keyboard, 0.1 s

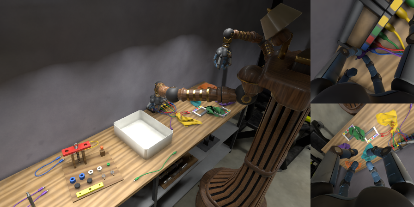R 600 684 1682, 0 100 0, -79 -1 62, 44, tips 0 -32 178, 31 0 179, 0 31 178, -32 0 179. L 55 1127 1650, -9 98 16, 84 -1 54, 163, tips 0 148 155, 15 0 177, 0 -34 132, -14 0 178. Base. Camera 1170, 3 54 84, 100 -5 0

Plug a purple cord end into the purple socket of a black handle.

L> f1
